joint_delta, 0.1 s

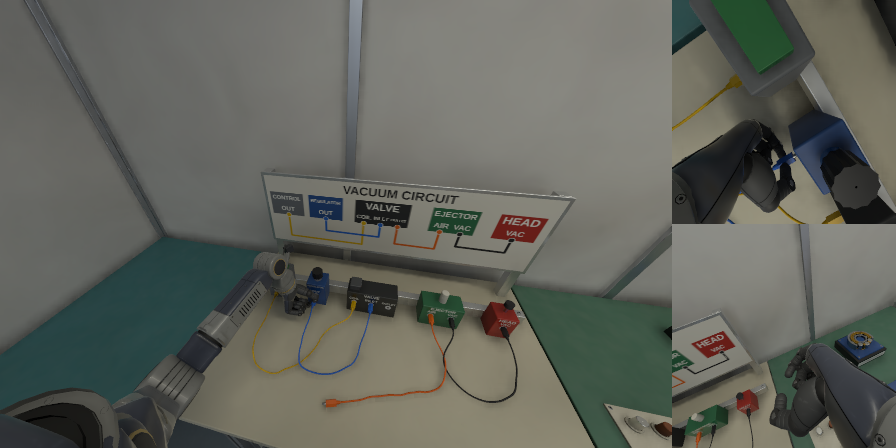R joints 67 69 0 64 55 -107 18, 447 -579 372, 38 64 -67, 80 -59 -11, 14, tips 17 27 106, 17 68 107, 6 43 74, -10 40 66, -22 39 60. L joints 42 43 -58 74 50 -85 108, 553 178 44, 16 -80 -57, -5 -59 81, 1, tips 18 -35 106, 19 -58 109, 6 -45 63, -10 -43 56, -22 -42 51. Torso joints 623. Base. Camera 120 17 682, 80 17 -57, 21 -98 0

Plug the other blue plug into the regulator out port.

R500500500500500500500501t501499500i500500500m500500499r500500499l500500500 L496503502495501501499499t502481487i504520486m500501500r500500500l501501501
